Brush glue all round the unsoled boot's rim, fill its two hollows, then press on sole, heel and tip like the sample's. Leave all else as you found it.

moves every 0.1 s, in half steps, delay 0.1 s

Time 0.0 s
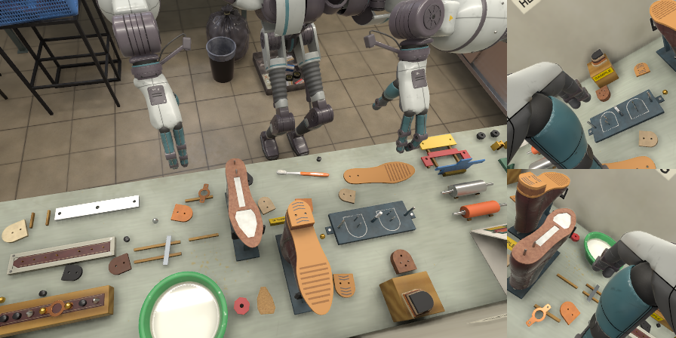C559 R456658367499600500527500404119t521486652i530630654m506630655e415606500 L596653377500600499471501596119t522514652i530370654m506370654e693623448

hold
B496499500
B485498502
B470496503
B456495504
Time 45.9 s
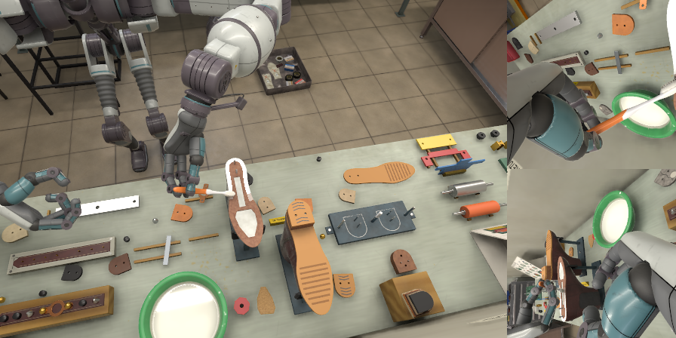C559 R408652325587502550539559430016t524533633i526584636m509554593e259669381 L469652328510531406572432486004t521454654i530430654m506430655e519633475

L494508474503498492500
L493506477503498492500
L494502484502500493500
L495494488
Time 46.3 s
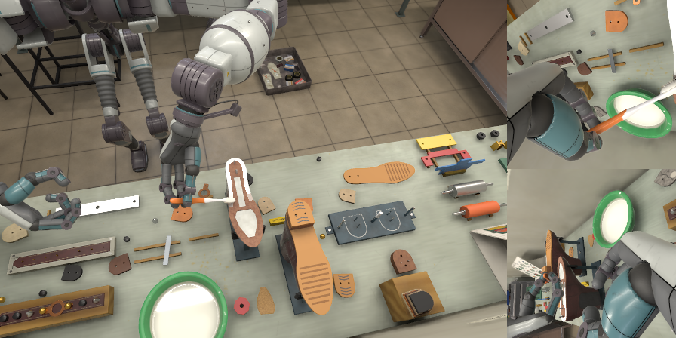C559 R408652325587502550539559430016t524533633i526584636m509554593e259669381 L468654322513534407567428484004t521454654i530430654m506430655e515631469

L499484496
L502472499
L500462500
L500462500
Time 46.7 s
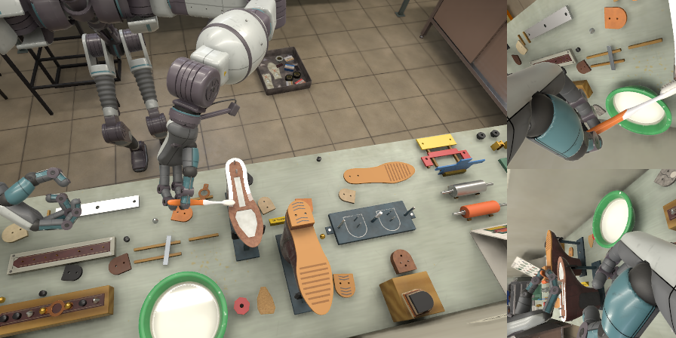C559 R408652325587502550539559430016t524533633i526584636m509554593e259669381 L468651321514534407566427483004t521454654i530430654m506430655e514630467

L500476500e495484497
hold
hold
hold
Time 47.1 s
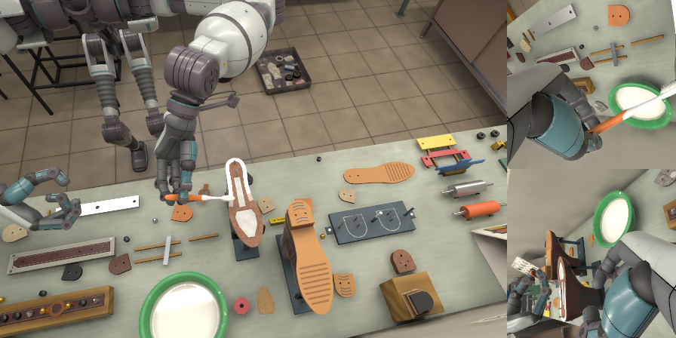C559 R408652325587502550539559430016t524533633i526584636m509554593e259669381 L467646321514534407566427483004t521454654i530430654m506430655e513627467

L494502490
L486504478
L479512460
L473522444498498501500
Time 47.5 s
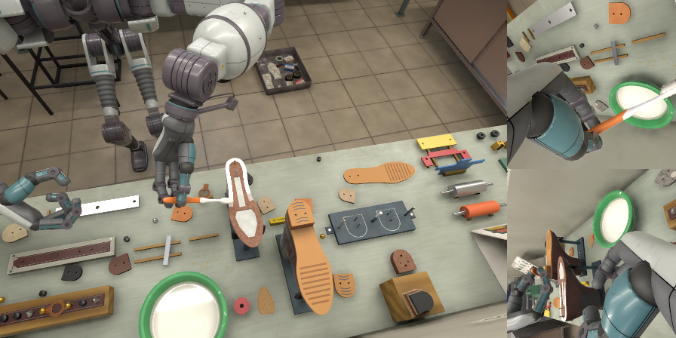C559 R408652326587502550539559430016t524533633i526584636m509554593e259669381 L466646318513534407566427483004t521454654i530430654m506430655e512627464

L467534428498498504500e466508442
L465542419497500505500e461512436
L467550415495500507500e460524434
L471554414495498507500e458532436
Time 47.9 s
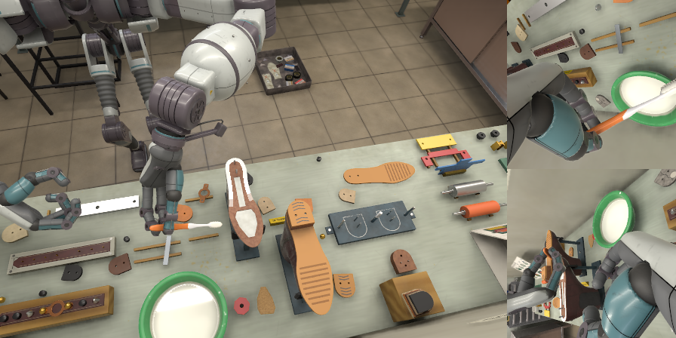C559 R408652325587502550539559430016t524533633i526584636m509554593e259669381 L460653304513533407568429484004t521454654i530430654m506430655e505629452

L477558414495498507500e455534435
L478560416495498507500
L479566420495496507500
L479566423495496507500
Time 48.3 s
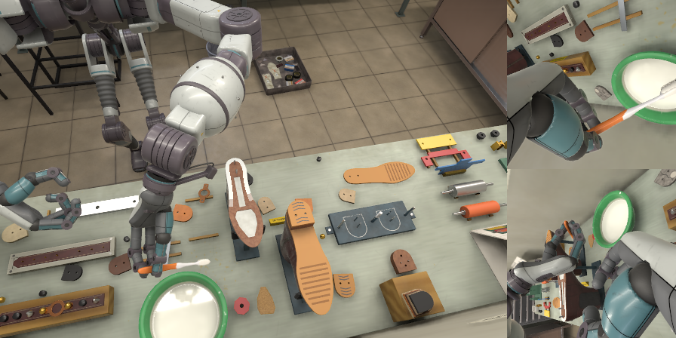C559 R408652325587502550539559430016t524533633i526584636m509554593e259669381 L455663287512532406572431486004t521454654i530430654m506430655e495637438

L481568435495498507500e454542450
L481566447497498505500
L486562465497496503500
L487558479
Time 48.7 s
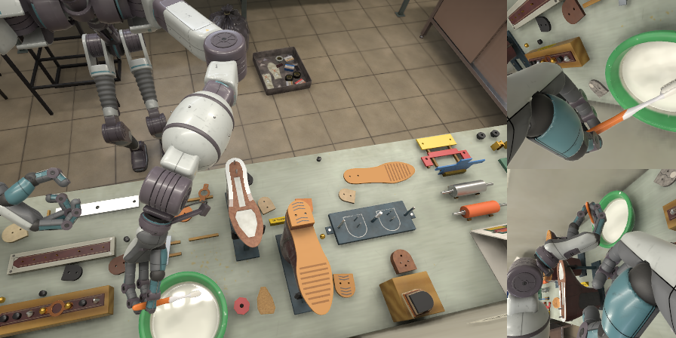C559 R408652325587502550539560430016t524533633i526584636m509554593e259669381 L450679271513530406575435489004t521454654i530430654m506430654e485646427

L491550489
L490542495498500501500
L489530496
L489524496e495506497
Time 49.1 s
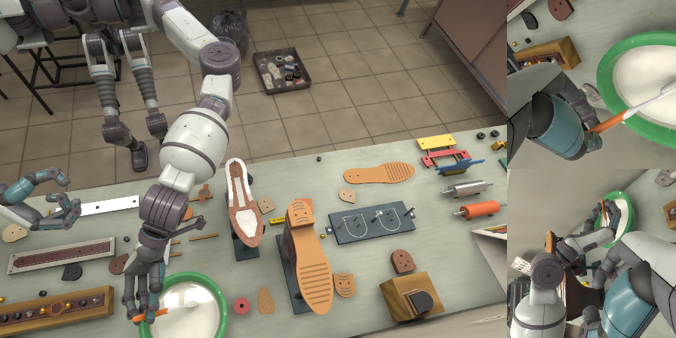C559 R408652325587502550539559430016t524533633i526584636m509554593e259669381 L448689268514529405576436491004t521454654i530430654m506430654e483653424

L488514495
L486510496
L486506496
L490502495
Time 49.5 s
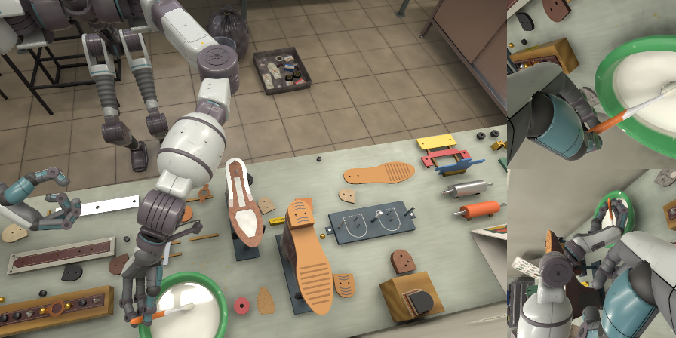C559 R408652325587502550539559430016t524533633i526584636m509554593e259669381 L446694267514529405576436491004t521454654i530430654m506430655e481654423

L495500497
L496498498
L497492500
L500482500
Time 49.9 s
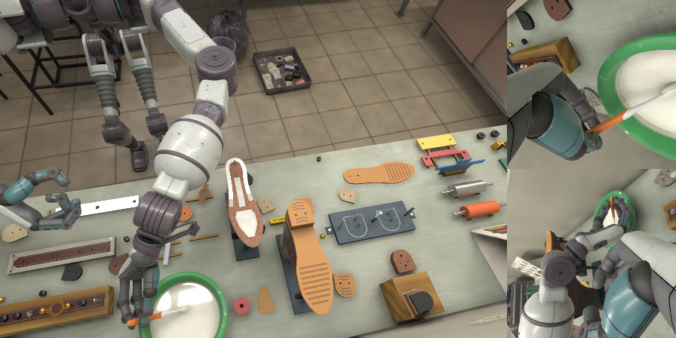C559 R408652325587502550539559430016t524533633i526584636m509554593e259669381 L444694266513529405576436491004t521454654i530430654m506430655e480654422

L500470500
L501460502
L501450504e501468502
L503442510
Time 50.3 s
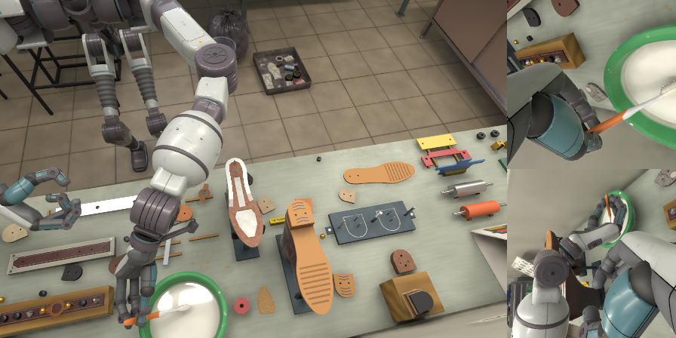C559 R408652325587502550539559430016t524533633i526584636m509554593e259669381 L444688266513529405576436491004t521454654i530430654m506430654e480652422

L511436525
L518440543
L525440560e555462553
L530444575e563462562
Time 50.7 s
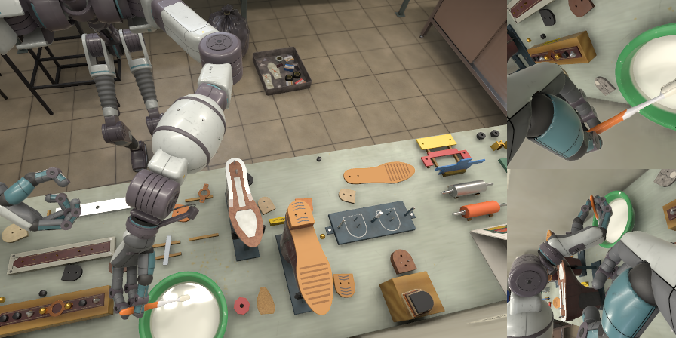C559 R408652325587502550539559430016t524533633i526584636m509554593e259669381 L446676271514529405576436491004t521454654i530430654m506430654e485644426

L533444585e567468569
L533446588501502502500e564472572
L533444585e558474574
L532440583500500503500e554474575
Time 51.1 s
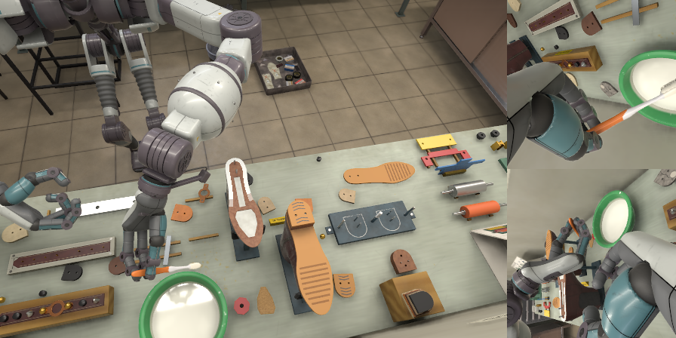C559 R408652325587502550539560430016t524533633i526584636m509554593e259669381 L452664289514529405576436491004t521454654i530430654m506430654e499637441

L536442582e548478572
L542444583e546484576
L550448581e544490576
L556458578e541494576
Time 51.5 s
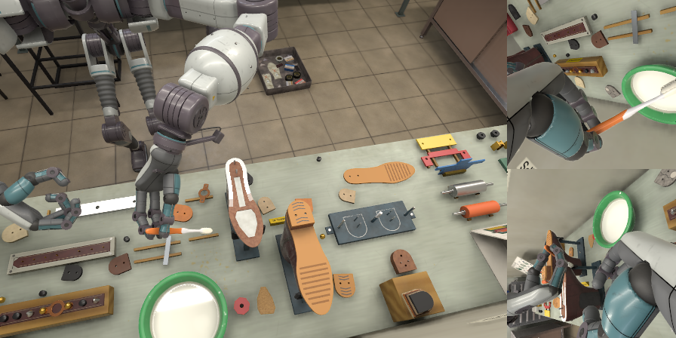C559 R408652325587502550539559430016t524533633i526584636m509554593e259669381 L458652304513528405577437492004t521454654i530430654m506430654e509632457

L562466576e539500577
L565478576e539514580
L560494567e531514568
L550506552
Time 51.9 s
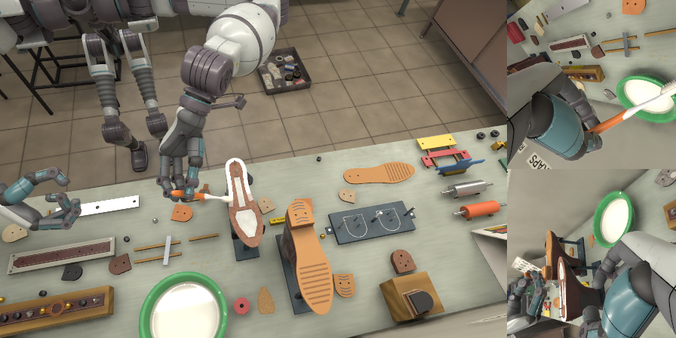C559 R408652325587502550539559430016t524533633i526584636m509554593e259669381 L472643324513528405577437492004t521454654i530430654m506430654e518632474

L534508534
L521514522
L509508511
hold
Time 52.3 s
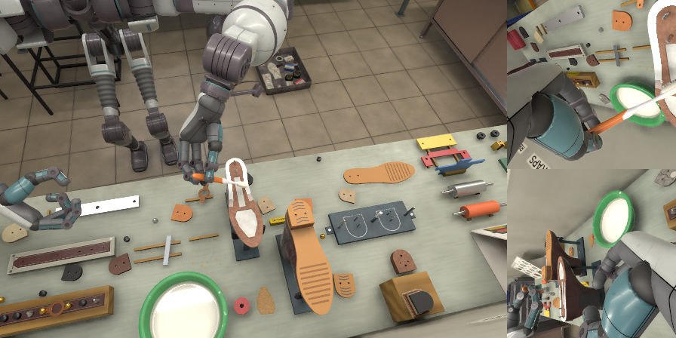C559 R408652325587502550539559430016t524533633i526584636m509554593e259669381 L480645333513529405577437492004t521454654i530430654m506430654e522635484

hold
hold
L502508499501502502500
L502516496503504500500
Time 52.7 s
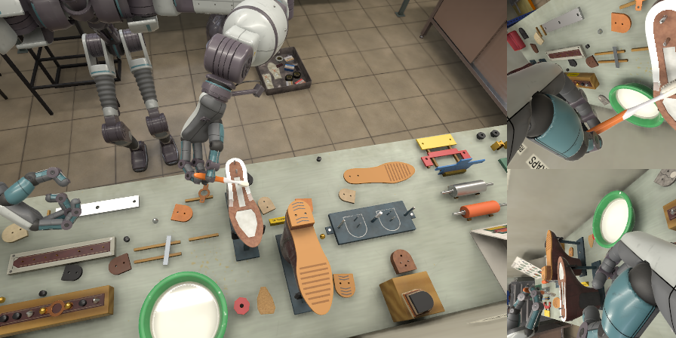C559 R408652325587502550539559430016t524533633i526584636m509554593e259669381 L480645333513529405577437492004t521454654i530430654m506430654e522636484

L503522495504504499500
L503524492504504499500
L501522489504504499500
L500518484505502496500
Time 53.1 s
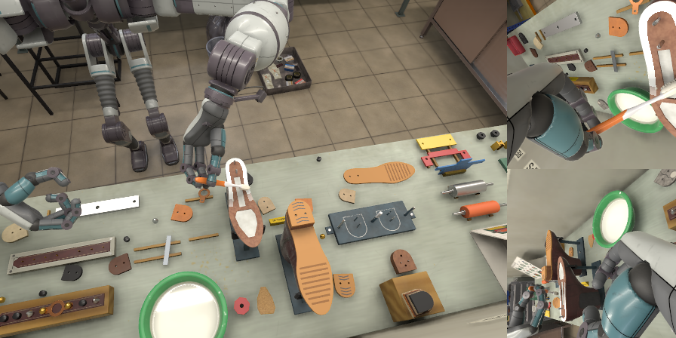C559 R408652325587502550539559430016t524533633i526584636m509554593e259669381 L481649332511531406577437488004t521454654i530430654m506430654e522637483

L497512479505502493500e490488479
L498510476503500492500
L499508474502500490500
L499510474503500492500
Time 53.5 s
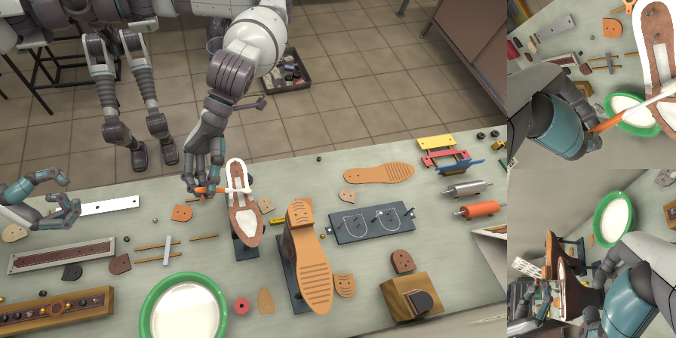C559 R408652325587502550539559430016t524533633i526584636m509554593e259669381 L481652329510534406574435485004t521454654i530431654m506430655e520636478

L502510475503500492500
L502508475503500492500
L505506475502498493500
L506504476500500494500
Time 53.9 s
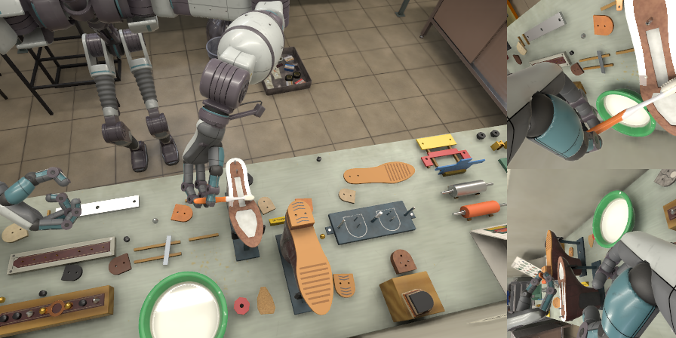C559 R408652325587502550539559430016t524533633i526584636m509554593e259669381 L481655322513536407569430483004t521454654i530431654m506430655e517634472

L512504477500500497500
L512502477e490492482
L510500475
L508498475
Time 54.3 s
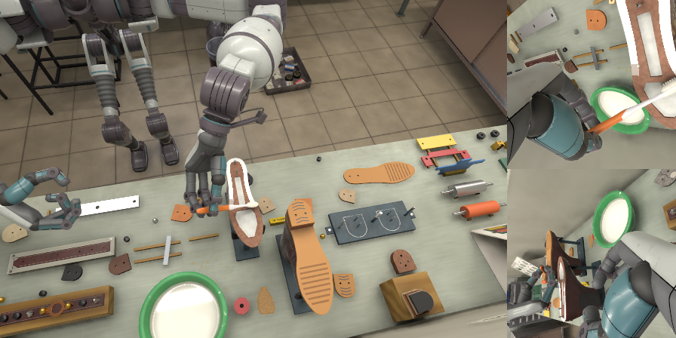C559 R408652325587502550539559430016t524533633i526584636m509554593e259669381 L483655318514536408568429482004t521454654i530431654m506429655e515634467

L508502475
L506500474
L506500474
L506500474
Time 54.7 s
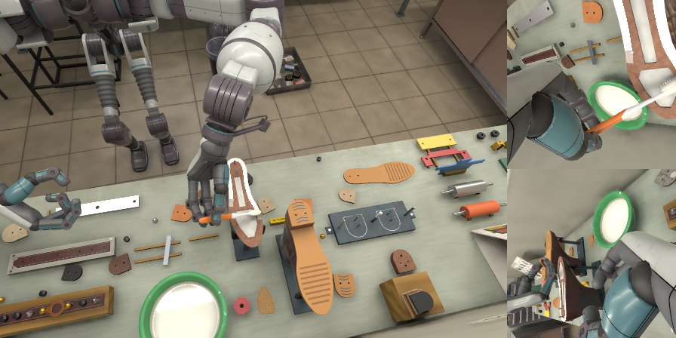C559 R408652325587502550539559430016t524533633i526584636m509554593e259669381 L485655312514536408568429482004t521454654i530431654m506429655e513634463

L504500473
L502502475
L502502475
L500500476e486492480
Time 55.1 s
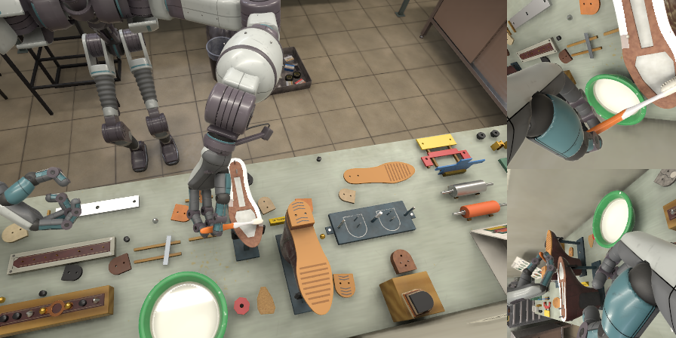C559 R408652325587502550539559430016t524533633i526584636m509554593e259669381 L486655306514536408568429482004t521454654i530431654m506429655e510634458

L497500479e487494482
L496498480e489500483
L496500480e489502483
L497500481e489500483
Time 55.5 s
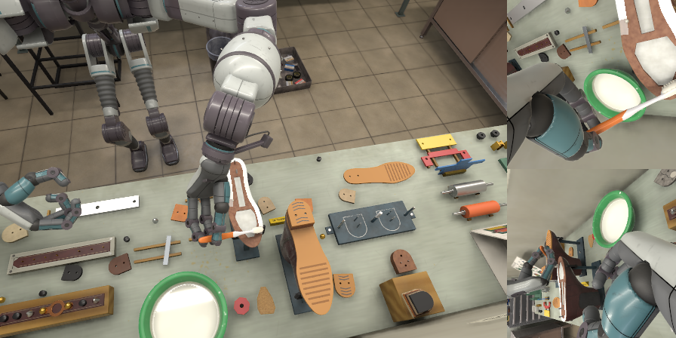C559 R408652325587502550539559430016t524533633i526584636m509554593e259669381 L485655301514536408568429482004t521454654i530431654m506429655e507634453

L494502481e487498482
L494498481
L494500484
L493500485
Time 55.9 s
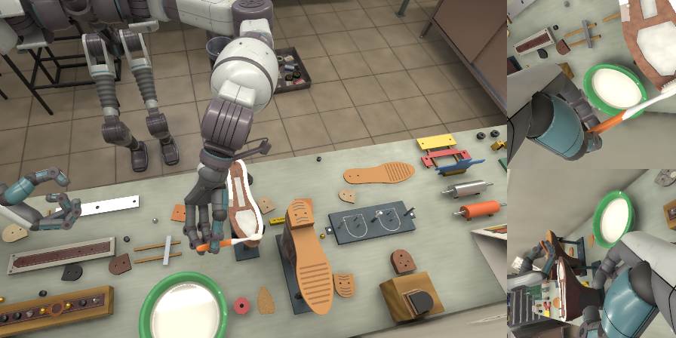C559 R408652325587502550539559430016t524533633i526584636m509554593e259669381 L485655298514536408568429482004t521454654i530431654m506429655e504633449

L488500486
L487500490
L483502496
L483500501
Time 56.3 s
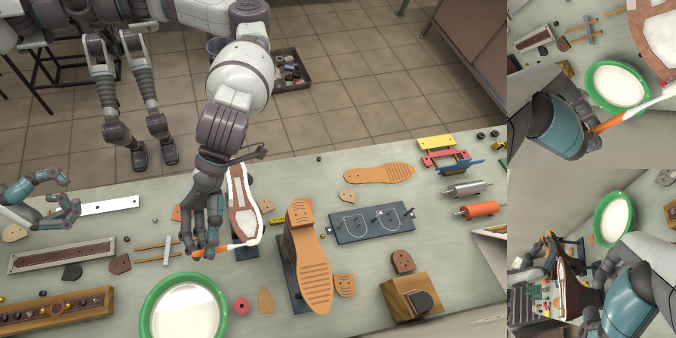C559 R408652325587502550539559430016t524533633i526584636m509554593e259669381 L482655295514536408568429482004t521454654i530431654m506429655e502633447

L483500504t499494498i500509497m500503500
L485500507t499490497i500511496m500505499
L485500510t500486495i500512496m500508499
L486500512t502480493i500513495m500510497
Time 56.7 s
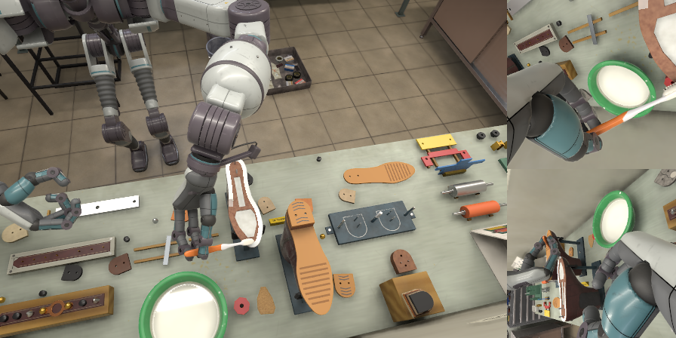C559 R408652325587502550539559430016t524533633i526584636m509554593e259669381 L479655295514536408568429482005t520456654i530432653m506429656e503633447

L488500513t503475490i500514494m501511495
L489500515t503472489i499514494
L487500516e508494512
L486500517e508492512
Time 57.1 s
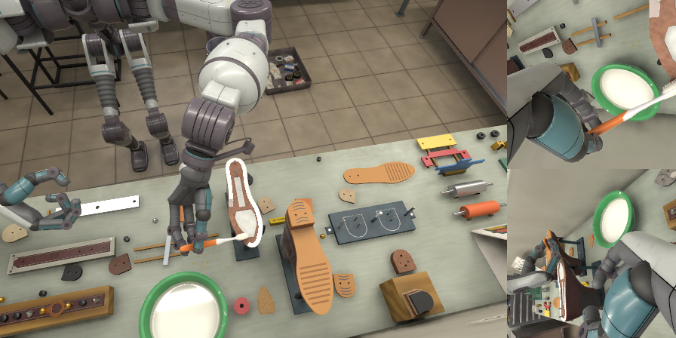C559 R408652325587502550539559430016t524533633i526584636m509554593e259669381 L476655298514536408568429483003t521456654i532432654m506431656e504633449

L484500519e509496513
L486500520e509494513
L487502522
L487500522
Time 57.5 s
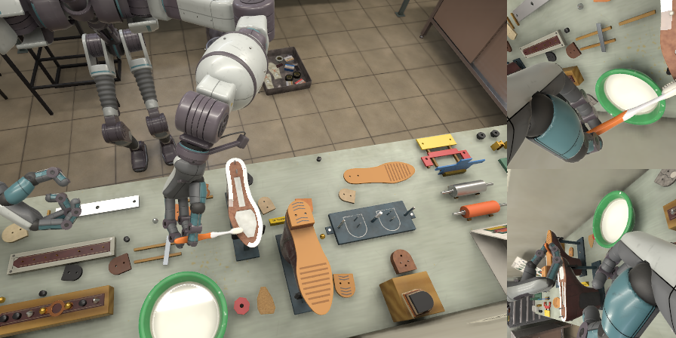C559 R408652325587502550539559430016t524533633i526584636m509554593e259669381 L473655301514536408568429483003t521455654i531432654m506431656e506632452

L488500523
L488500523
L488500523
L490500525
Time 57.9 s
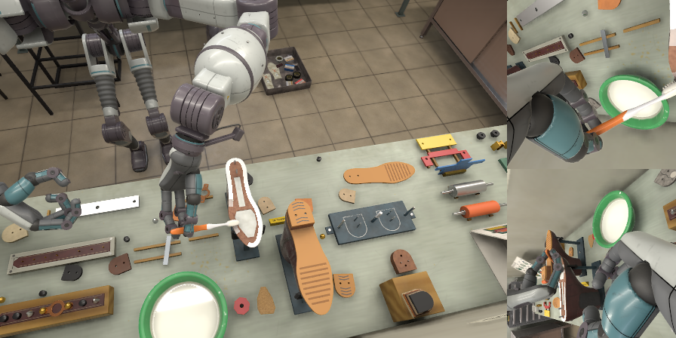C559 R408652325587502550539559430016t524533633i526584636m509554593e259669381 L470656307514536408568428483003t521455654i531432654m506431656e508631456

L491500523
L492502525
L492502525e510492521
L492500525
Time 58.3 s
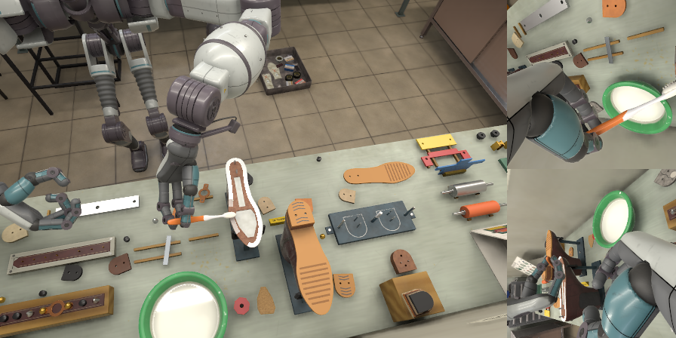C559 R408652325587502550539559430016t524533633i526584636m509554593e259669381 L468655311514535408568428483003t521455654i531432654m506431656e511631460

L495498525
L501498526500500503500
L504496526500500506500
L506494526498500507500
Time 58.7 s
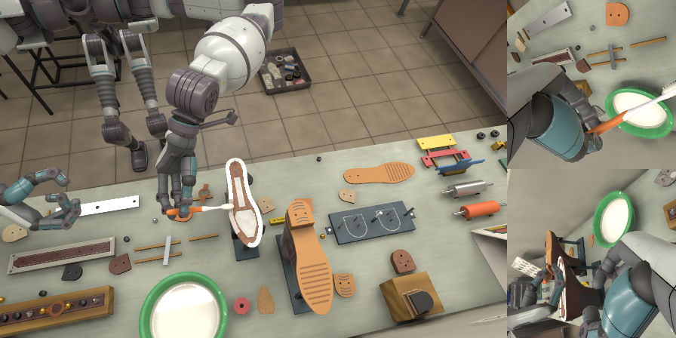C559 R408652325587502550539559430016t524533633i526584636m509554593e259669381 L467655318514535407568429483003t521455654i531432654m506431656e513631464

L507492523498500507500
L507492523497500508500
L505492525497502508500
L508494525497502508500
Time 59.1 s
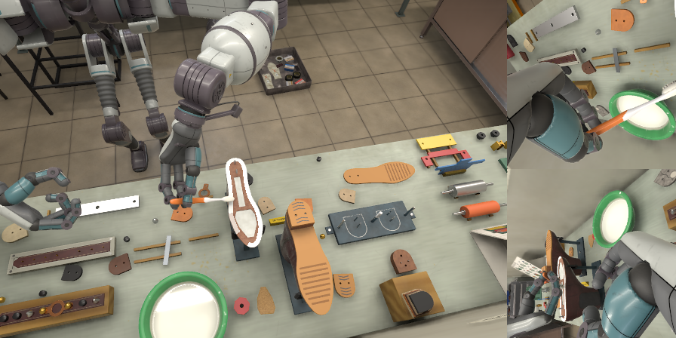C559 R408652325587502550539559430016t524533633i526584636m509554593e259669381 L468654323512534407572432484003t521455654i531432654m506431656e516633470

L507492518498500507500
L503488510e505492515
L501478504
L498468501
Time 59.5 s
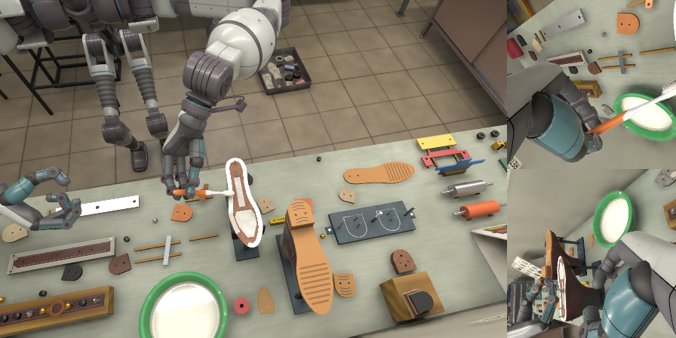C559 R408652325587502550539559430016t524533633i526584636m509554593e259669381 L469652327510533406575435485003t521455654i531432654m506431656e518634475

L500466500
L500464500
L500476500
hold
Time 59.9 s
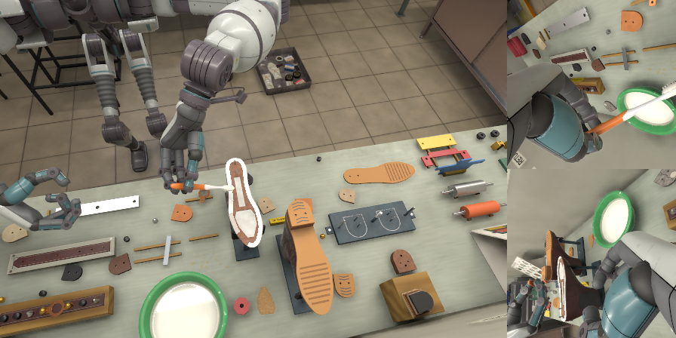C559 R408652325587502550539559430016t524533633i526584636m509554593e259669381 L469646327510533406575435485003t521455654i531432654m506431656e518631474

hold
hold
L502502487
L505504472499500498500
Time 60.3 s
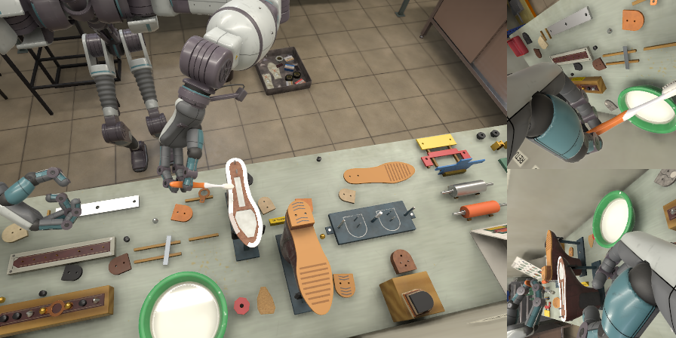C559 R408652325587502550539559430016t524533633i526584636m509554593e259669381 L469644327510533406575435485003t521455654i531432654m506431656e518631474

L511510451497500497500e484498466
L515514435498500494500e477494454
L522516418496500493500e469500439
L526518407496500493500e463504432
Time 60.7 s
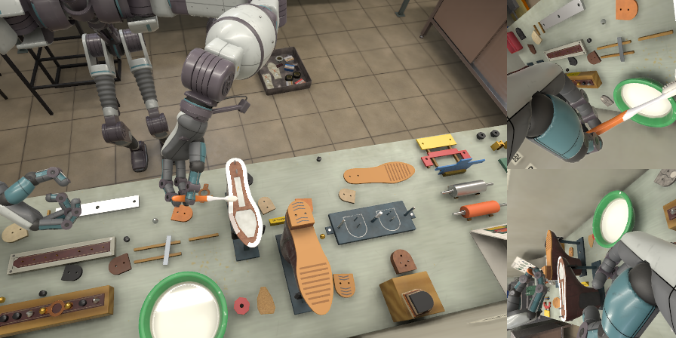C559 R408652325587502550539559430016t524533633i526584636m509554593e259669381 L471645318510532406573434485003t521455654i531432654m506431656e514631467

L525518413498500494500e461506433
L521516427498500494500e465506443
L516512447
L511506467497500497500
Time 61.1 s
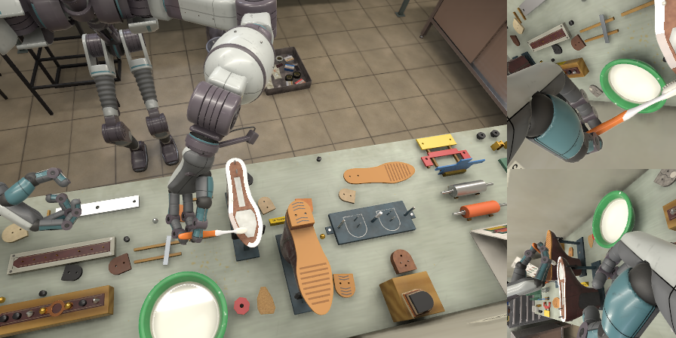C559 R408653325587502550539560430016t524533633i526584636m509554593e259669381 L477649299511531405570430486003t521455654i531432654m506431656e506632453

L505502485
hold
hold
L498506501
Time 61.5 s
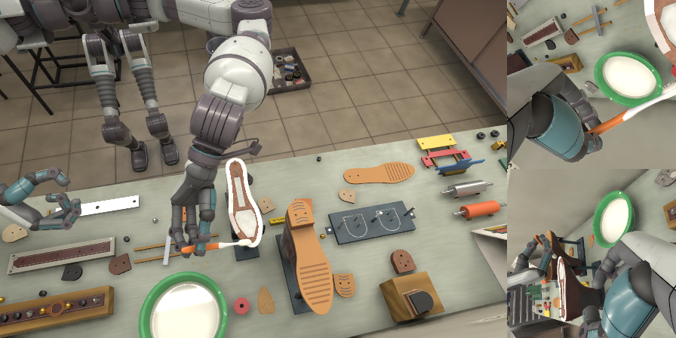C559 R408652325587502550539559430016t524533633i526584636m509554593e259669381 L478650295511530405569429486003t521455654i531432654m506431656e504633449

L500516503
L500524503
L498524504502500499500
L495518507
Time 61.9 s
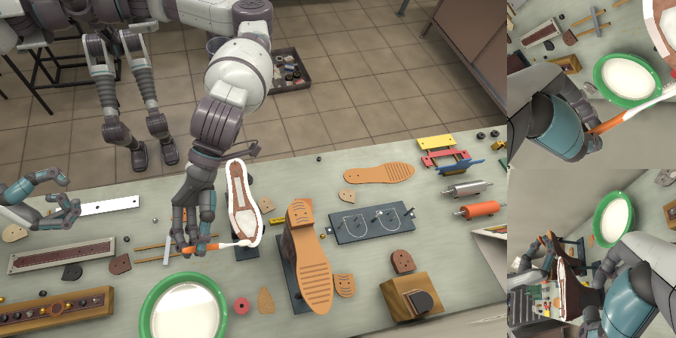C559 R408652325587502550539559430016t524533633i526584636m509554593e259669381 L478653295511529405569429486003t521455654i531432654m506431656e505634450

L494512508
L493506511
L490504513
L488500513e506490513
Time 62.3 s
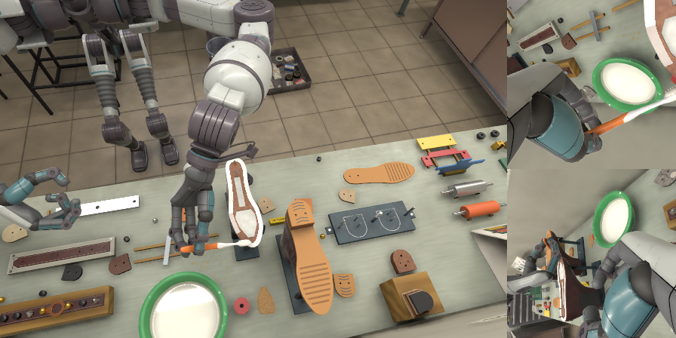C559 R408652325587502550539559430016t524533633i526584636m509554593e259669381 L477655297512530405569429486004t521455653i531432653m506430656e506635451

L488500513
L488498513
L487502516501500502500
L487500516
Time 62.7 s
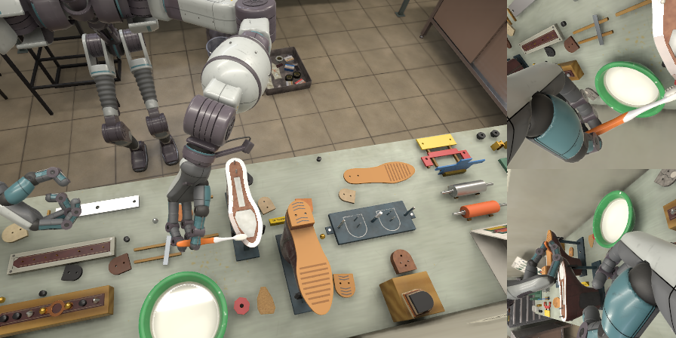C559 R408652325587502550539559430016t524533633i526584636m509554593e259669381 L474656300512530405569429486004t521455653i531432653m506430656e507634453

L489500518
L488500520
L488500520
L488500520
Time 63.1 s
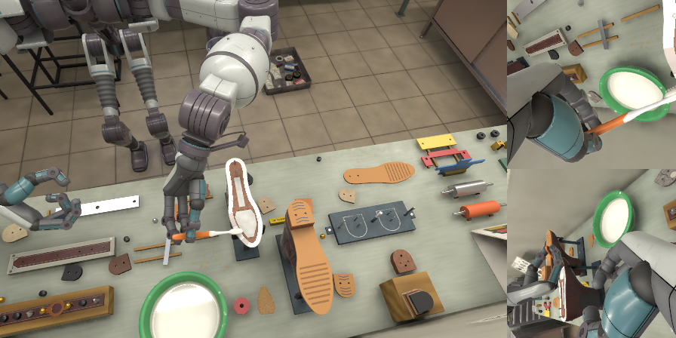C559 R408652325587502550539559430016t524533633i526584636m509554593e259669381 L471656304512530405569429486004t520455653i531432653m506430656e509634456

L490500522
L491500521e507490515
L491500521e507492515
L491500521
